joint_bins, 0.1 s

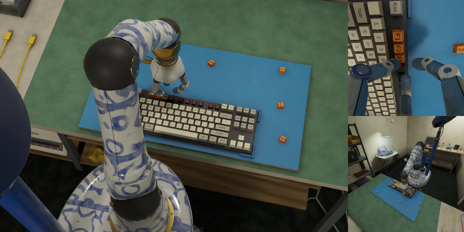R joints -27 18 -28 122 13 42 23, 429 18 926, -1 0 -100, 85 -53 -1, 23, tips 0 -20 147, 17 10 147, -16 9 146. Torso joints 525. Base. Camera -254 -189 2132, 44 13 -89, 22 -97 -3

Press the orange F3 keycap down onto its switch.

129 130 129 128 129 126 127 41 128 128 128 128 128 128 128 128 128 128 128 128 128
